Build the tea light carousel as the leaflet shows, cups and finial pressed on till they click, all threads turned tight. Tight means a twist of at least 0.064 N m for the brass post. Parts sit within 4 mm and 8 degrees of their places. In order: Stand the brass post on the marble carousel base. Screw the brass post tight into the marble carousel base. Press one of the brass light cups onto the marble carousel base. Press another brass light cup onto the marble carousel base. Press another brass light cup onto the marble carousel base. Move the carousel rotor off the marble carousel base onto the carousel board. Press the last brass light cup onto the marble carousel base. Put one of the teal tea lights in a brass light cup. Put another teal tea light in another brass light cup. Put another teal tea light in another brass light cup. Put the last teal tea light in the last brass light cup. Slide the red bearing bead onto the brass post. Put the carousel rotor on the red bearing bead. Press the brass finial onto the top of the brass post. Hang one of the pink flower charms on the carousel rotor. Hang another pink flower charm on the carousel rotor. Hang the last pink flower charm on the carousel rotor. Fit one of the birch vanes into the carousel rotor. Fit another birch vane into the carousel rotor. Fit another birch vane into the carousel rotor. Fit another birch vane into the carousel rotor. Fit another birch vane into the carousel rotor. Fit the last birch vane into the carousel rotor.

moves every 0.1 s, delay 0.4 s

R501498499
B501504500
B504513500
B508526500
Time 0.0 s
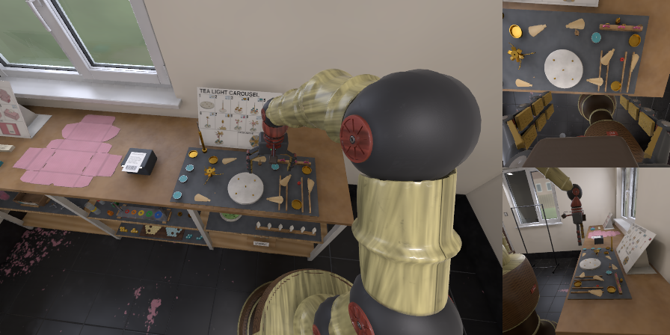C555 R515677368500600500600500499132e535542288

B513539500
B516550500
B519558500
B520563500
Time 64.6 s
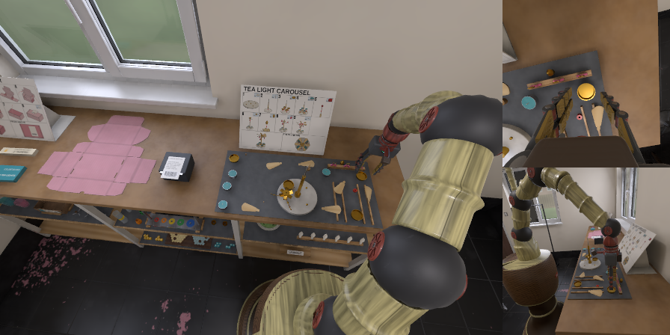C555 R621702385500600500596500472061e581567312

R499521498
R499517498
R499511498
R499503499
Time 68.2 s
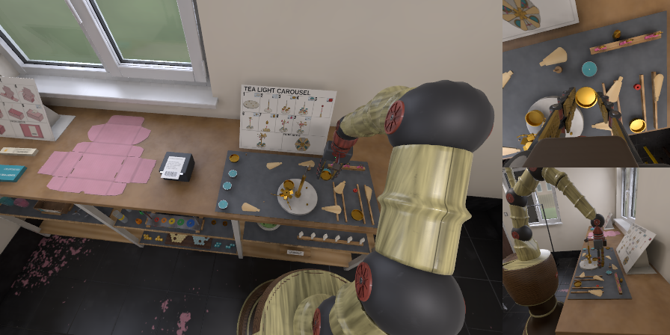C555 R573700376501600501596499472044e557555303

R495502494
hold
R501498499
hold
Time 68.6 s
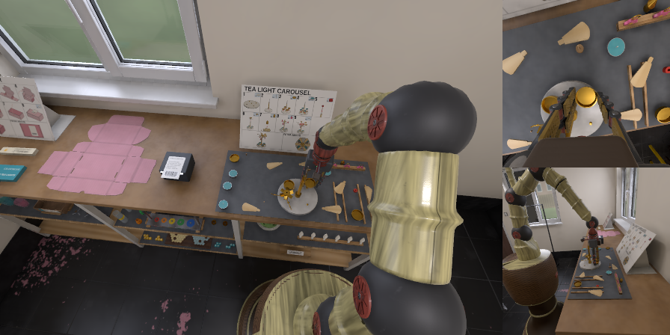C555 R558704370501600501596499472044e551555301

hold
hold
hold
R502499499
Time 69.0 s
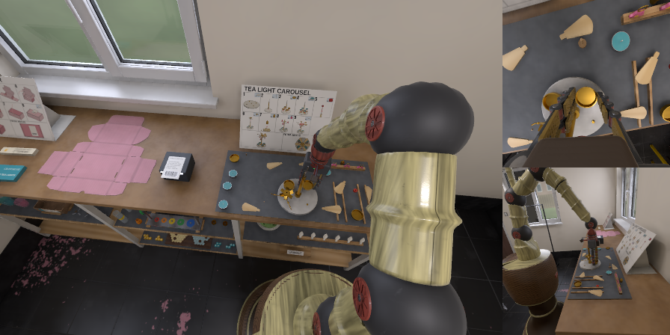C555 R557705368500600500596500472044e550555301

hold
hold
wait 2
R500500499
R500501498
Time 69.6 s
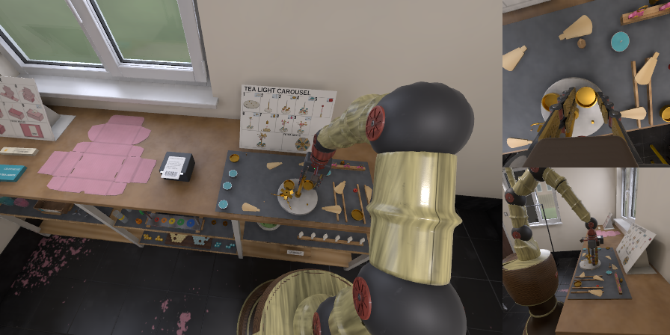C555 R557705368500600500596500472044e550555301

R500503498
R500503498
R500503499
R500503499
R500503499
R501503499
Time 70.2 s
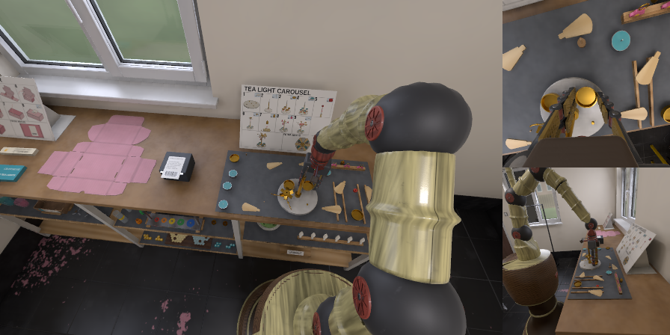C555 R557706368500600500596500472044e550555302

R501499499
hold
hold
hold
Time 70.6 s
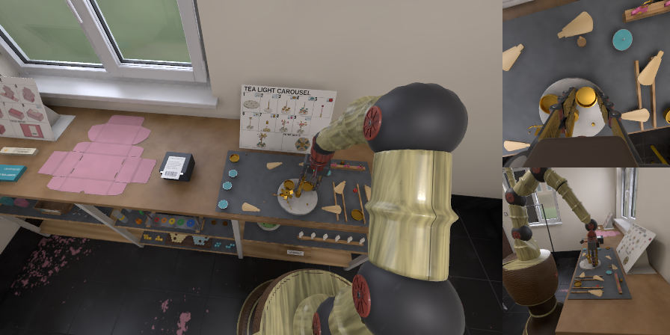C555 R557708368500600500596500472044e550556303

hold
hold
R500499499500500500510
R500499499500500500509
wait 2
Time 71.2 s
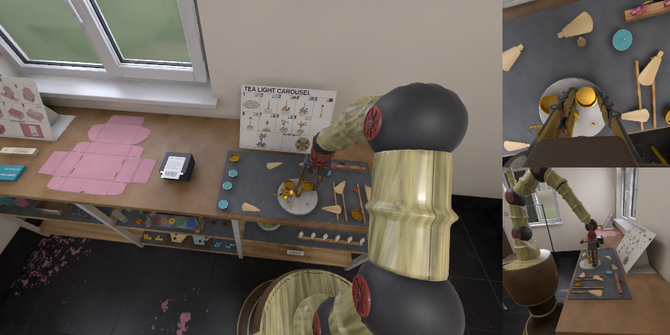C555 R557708368500600500596500472044e550556303

hold
hold
R501496499
R501490499
R501487499500500500481
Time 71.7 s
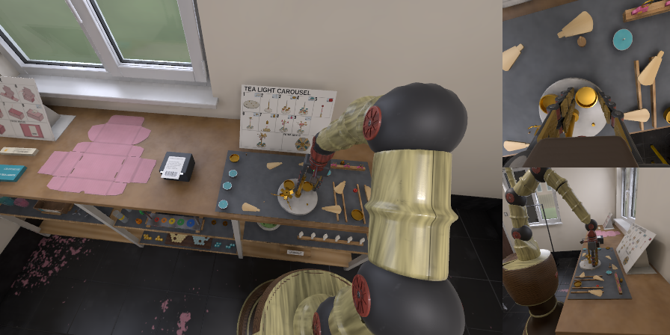C555 R557708368500600500596500472053e550556303

R501490499
hold
R500498500
hold
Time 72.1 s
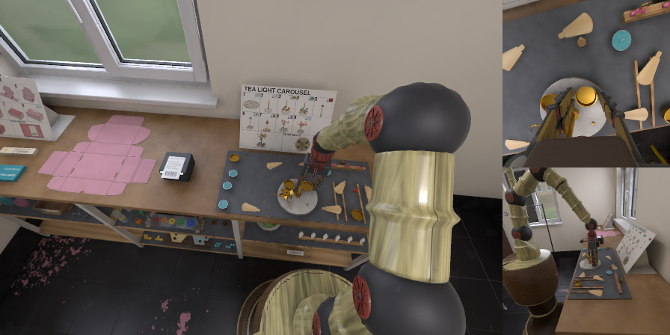C555 R557706368500600500596500472052e550555302

hold
R501500498
R501503498
R501506498
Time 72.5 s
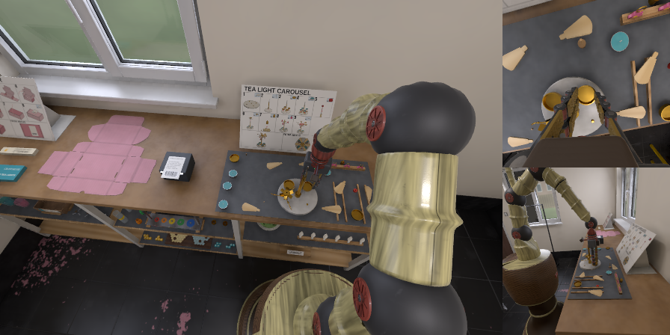C555 R557704368500600500596500472034e550554301

R500507499
R500509499
R500511498
R500511498
R500512498
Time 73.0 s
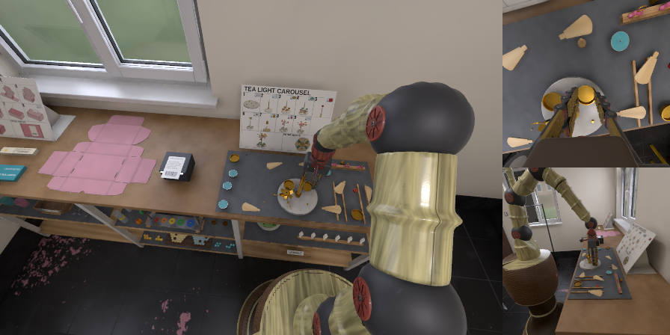C555 R557705368500600500596500472034e550555302

R500509498500500500503
R500503499
R501498499
hold
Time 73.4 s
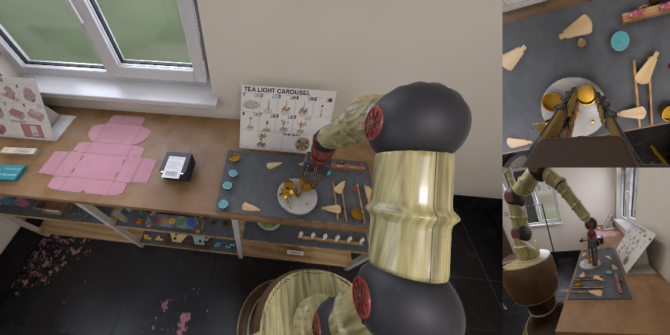C555 R557705369500600500596500472035e550555303

R500498499
hold
R500498498
hold
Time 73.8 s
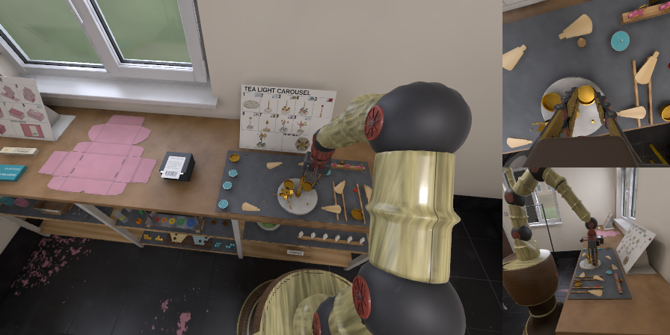C555 R557705369500600500596499472034e550555302

hold
R503490501
R508482503
R522475506500504501500
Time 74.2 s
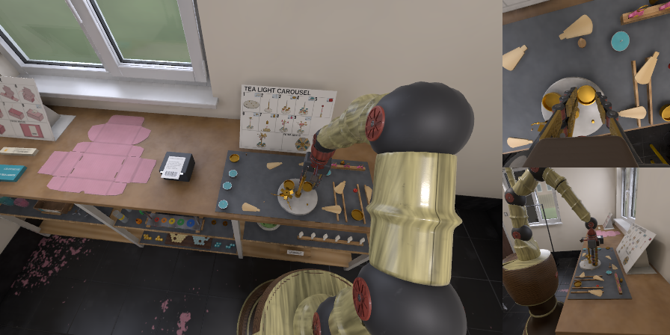C555 R557705368500600500596500472038e550555301

R537476504500510501517
R549486489500521500500
R552498469500531500500
R552506455499537500500
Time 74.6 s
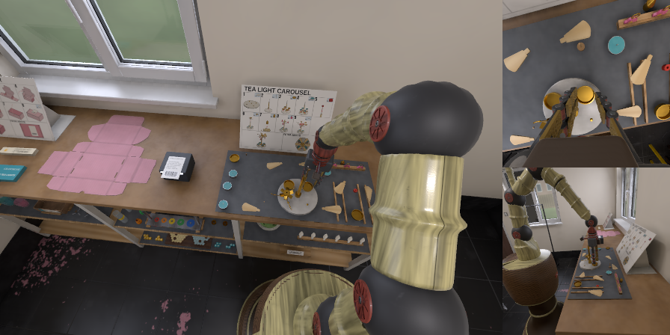C555 R559701369500600500596500472038e551553299

R551507452499538500500
R549508454499537499500
R545508457499535499500
R538506463499530499500
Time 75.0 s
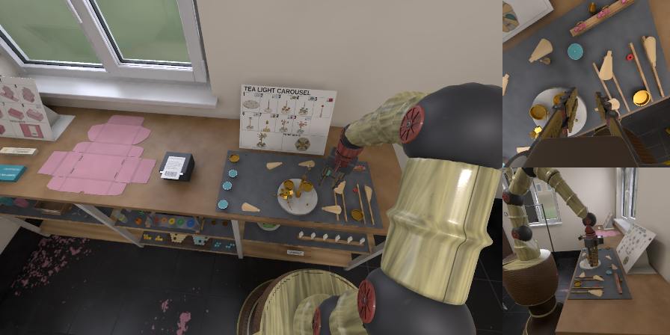C555 R577697363499600500582501443039e557551294

R530504470499524499500
R520503479500517499500
R512502487500510499500
R505500493499505499500
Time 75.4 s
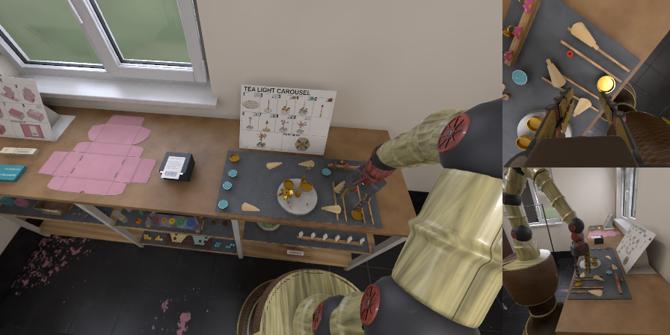C555 R596700346499600500545501411055e565549288

hold
hold
R499499499
hold
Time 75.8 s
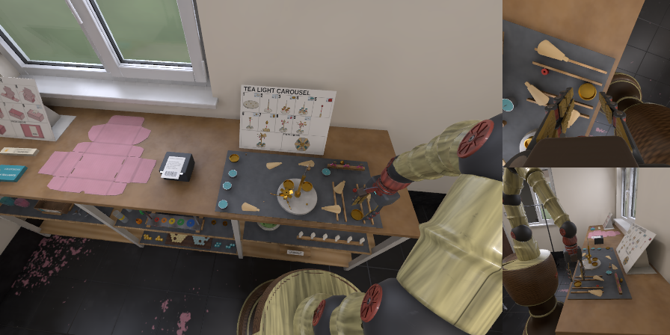C555 R604702339499600501525501403055e569549284

hold
hold
hold
R498499499
hold
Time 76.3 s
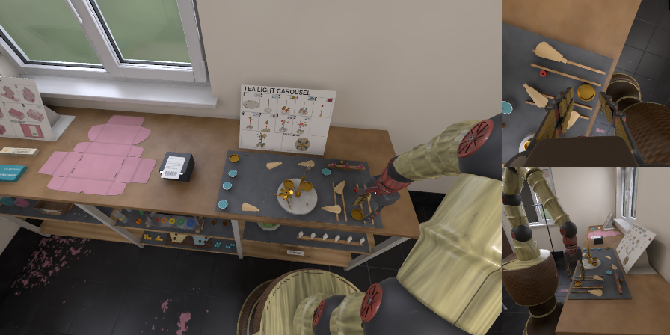C555 R604702338500600500524500403055e570549285

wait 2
R499505499
R498513499
R498520499
R499520499
R499516499
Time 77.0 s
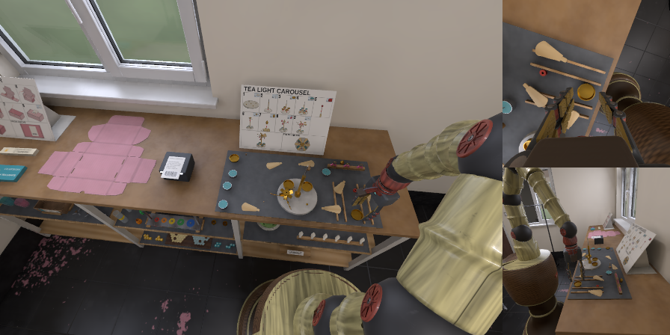C555 R604702338500600500524500403055e569549285

R499511498
R499505499
hold
hold
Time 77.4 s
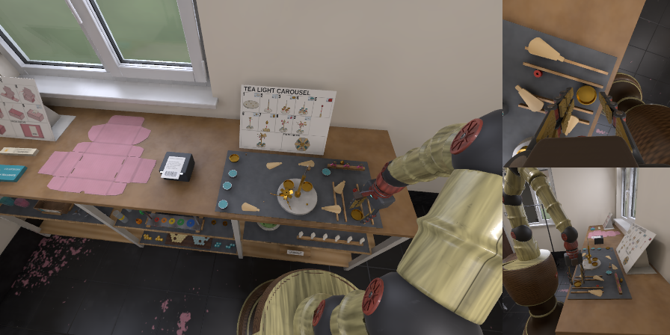C555 R603709338500600499524500403055e572553289

R499498499500500499460
R500498499500500500460
R499498499500500500460
hold
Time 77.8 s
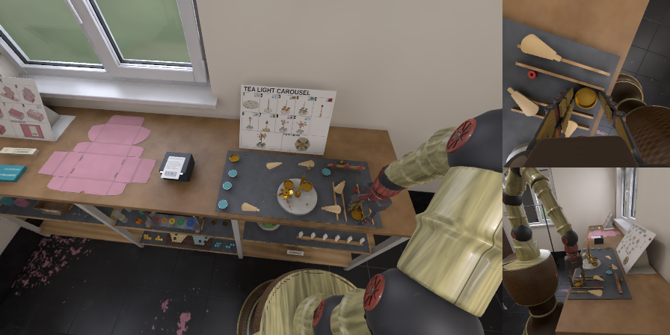C555 R603712338500600500524500403055e573555291

hold
R500498500501500500460
R500498499501500500460
R499499499500500500490
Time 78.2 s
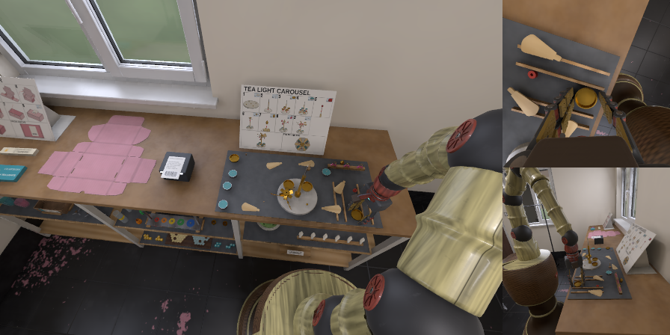C555 R603712338500600500524500403055e573555291

R499499499500500500490
R499499500500500500490
hold
hold
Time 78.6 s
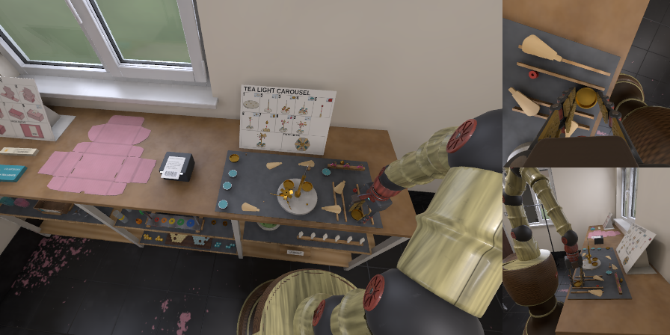C555 R603712338500600500524500403044e573555290

hold
hold
R499490499500502500500
R498480499500505500500
R490467500501511500500
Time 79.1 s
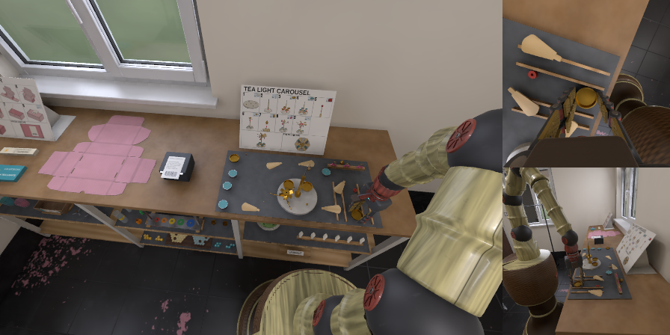C555 R603712338500600500524500403044e573555291

R477462499500516500500
R458472501500518500500
R442487502499518500500
R433499503500518501500
R432501504500518501500
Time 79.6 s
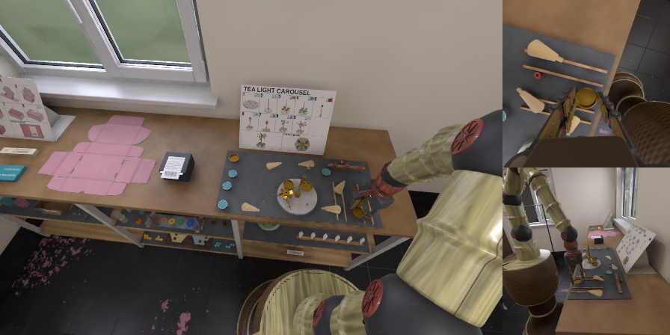C555 R602706338500600500517500401044e570551286

R436504506500516502500
R442507511500513502500
R456510517501508502500
R470512520501504502500
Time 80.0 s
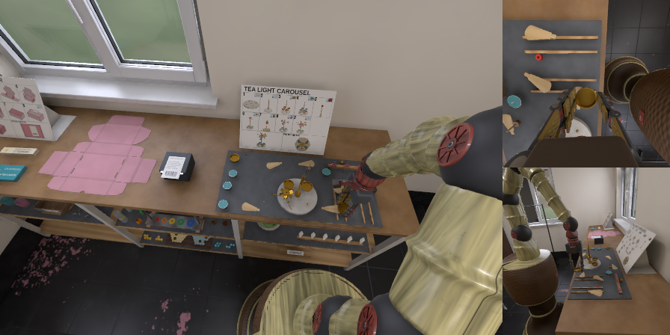C555 R582699340502600500492500400044e558546281

R483511517
R490507511
R496503504
hold
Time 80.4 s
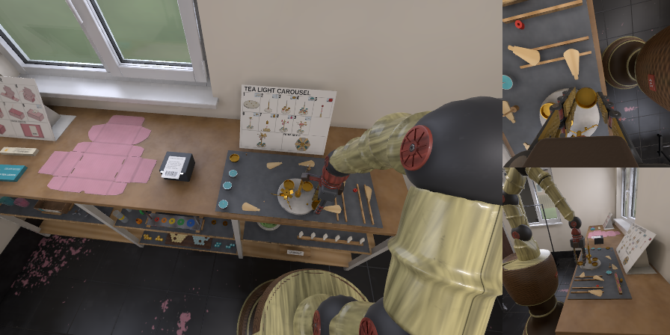C555 R560701344502600500474500403044e550547284

hold
hold
hold
hold
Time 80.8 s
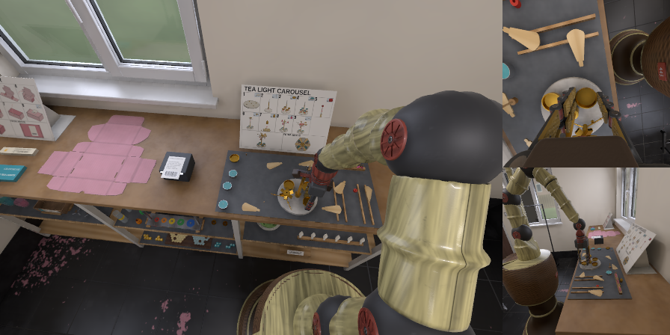C555 R555705348500600500473500404044e549549289

hold
R502498499
hold
hold
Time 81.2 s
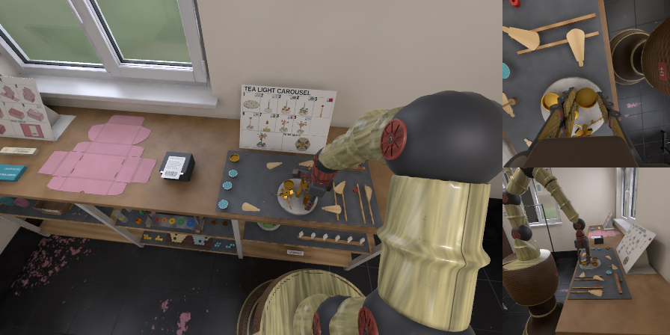C555 R555705349500600500473500404044e549549290

hold
hold
R500500499
R500502500
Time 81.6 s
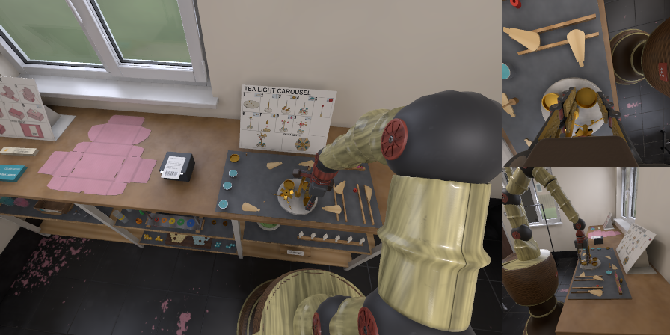C555 R555705349500600500473500404044e549549290

R500503500
R500503499
R500504499
R501504499
R501503499
R501502499
